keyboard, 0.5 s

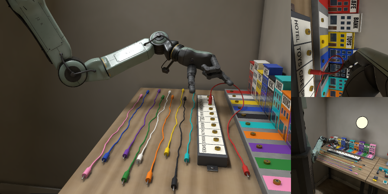R 225 224 906, 22 58 -78, 98 -14 17, 82, tips 20 -13 147, 20 125 148, 8 53 90, -13 49 80. Base. Camera 330, 0 28 96, 100 1 0

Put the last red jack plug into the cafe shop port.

> f1 s16 q1 x12 thumb 0 9 1 index 0 -12 2
